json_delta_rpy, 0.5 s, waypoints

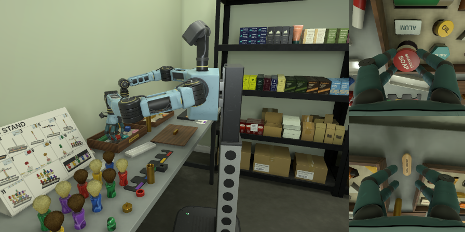R 581 -225 84, 0 -1 -100, -14 -99 1, 34, tips 18 -25 131, 19 25 131, -19 25 131, -19 -25 131. L 510 119 72, -1 0 -100, -22 -97 0, 35, tips 19 25 130, 19 -26 131, -19 -27 131, -19 26 131. Base. Camera -14 1208 553, 17 -94 -30, -98 -17 -1

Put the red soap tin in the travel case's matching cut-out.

{"right": {"position": {"x": -1.1, "y": 3.0, "z": -41.9}, "rotation": {"roll": -2.2, "pitch": 0.5, "yaw": 0.3}, "thumb": {"thumb_x": 0.0, "thumb_y": -0.1, "thumb_z": 0.1}, "index": {"index_x": 0.0, "index_y": 0.2, "index_z": 0.2}, "middle": {"middle_x": 0.0, "middle_y": 0.2, "middle_z": 0.2}, "ring": {"ring_x": 0.0, "ring_y": -0.2, "ring_z": 0.2}}, "left": {"position": {"x": -0.3, "y": -1.9, "z": -28.0}, "rotation": {"roll": -0.2, "pitch": 0.2, "yaw": 0.0}, "grip": 0.19, "thumb": {"thumb_x": -0.3, "thumb_y": -8.1, "thumb_z": -1.7}, "index": {"index_x": 1.0, "index_y": 17.0, "index_z": -5.0}, "middle": {"middle_x": 0.0, "middle_y": 15.1, "middle_z": -3.7}, "ring": {"ring_x": 1.0, "ring_y": -16.0, "ring_z": -5.0}}, "base": {"forward": 0.0, "left": -0.2, "turn_left": 0.0}}
